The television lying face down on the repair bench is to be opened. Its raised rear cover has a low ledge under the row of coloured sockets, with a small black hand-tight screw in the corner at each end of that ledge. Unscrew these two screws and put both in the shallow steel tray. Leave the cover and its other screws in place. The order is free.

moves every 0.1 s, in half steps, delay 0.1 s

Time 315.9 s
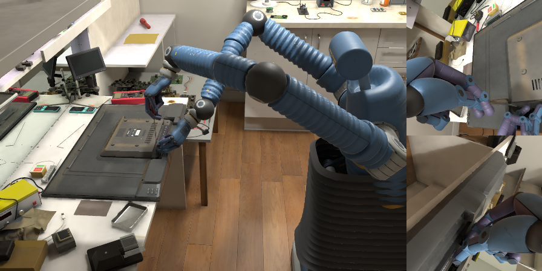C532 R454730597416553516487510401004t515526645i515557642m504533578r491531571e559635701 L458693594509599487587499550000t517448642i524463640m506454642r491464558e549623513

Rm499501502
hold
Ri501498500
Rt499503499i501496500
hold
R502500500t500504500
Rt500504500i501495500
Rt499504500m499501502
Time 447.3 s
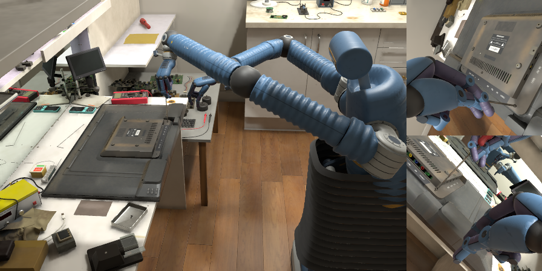C532 R489723678465594498406465495004t516527644i515557642m506535583r491531570e609689775 L460702659515599495541498591000t516447642i524464639m505454643r491464558e541655586

L502494498
hold
hold
hold
Le505508521
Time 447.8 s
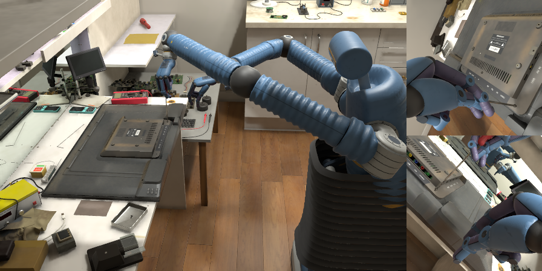C532 R489723678465594498406465495004t516527644i515557642m506535583r491531570e609689775 L460701659515599495541498591000t516447642i524464639m505454643r491464558e541655586

hold
L502494498
hold
hold
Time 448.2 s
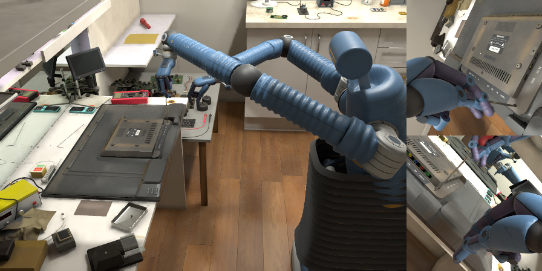C532 R489723679465594498406465495004t516527644i515557642m506535583r491531570e609689775 L460701659515599496541497591000t516447642i524464639m505454643r491464558e541654587

hold
Rt499498499 L503490496
L505486497500506500500
Rt499498499 L509490493500536500500e482504464
